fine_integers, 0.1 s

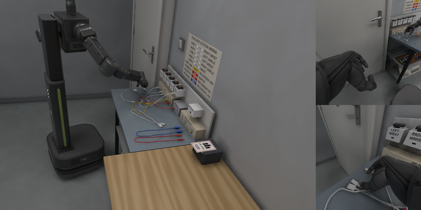R 452 -298 61, -10 58 -81, 99 17 0, 16, tips 13 19 105, 13 59 105, 5 37 63, -8 34 55, -17 33 50. L 272 316 180, -14 -51 -85, -97 26 0, 15, tips 14 -20 90, 14 -58 91, 6 -37 62, -8 -34 56, -18 -33 50. Base. Camera -400 -1719 843, 52 70 -49, 83 -54 10
45202,-29830,6054,-16814,-19944,-5464,1591,1294,1934,10483,1272,5914,10535,544,3655,6263,-829,3365,5539,-1736,3260,5025,27218,31596,18045,16205,-21147,4622,1461,1449,-2032,9008,1412,-5815,9129,557,-3690,6196,-821,-3390,5606,-1758,-3261,4970,0,0,0

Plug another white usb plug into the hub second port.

45221,-29381,5916,-16100,-20459,-5285,1597,1304,1937,10484,1258,5933,10537,465,3657,6219,-840,3343,5597,-1748,3270,5010,27231,31617,18027,16203,-21152,4628,1456,1454,-2039,9002,1433,-5883,9197,558,-3703,6127,-825,-3395,5585,-1781,-3303,4963,9,5,2
